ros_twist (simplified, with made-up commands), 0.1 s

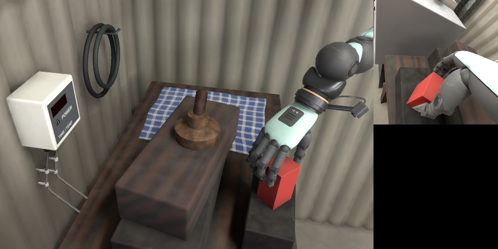R 264 299 178, 1 1 -100, 69 72 1, 78, tips 15 0 124, 25 93 125, 5 93 125, -15 94 122, -38 93 108. Camera 385 827 643, 13 -80 -58, -98 -17 3

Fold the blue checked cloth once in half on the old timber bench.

twist: {linear: {x: 0.005, y: 0.000, z: 0.074}, angular: {x: 0.07, y: -0.03, z: 0.08}}
gripper: {position: 0.078}
thumb: {thumb_x: 0.000, thumb_y: 0.000, thumb_z: 0.000}
index: {index_x: 0.000, index_y: 0.000, index_z: 0.000}
middle: {middle_x: 0.000, middle_y: 0.000, middle_z: 0.000}
ring: {ring_x: 0.000, ring_y: 0.000, ring_z: 0.000}
little: {little_x: 0.000, little_y: 0.000, little_z: 0.000}
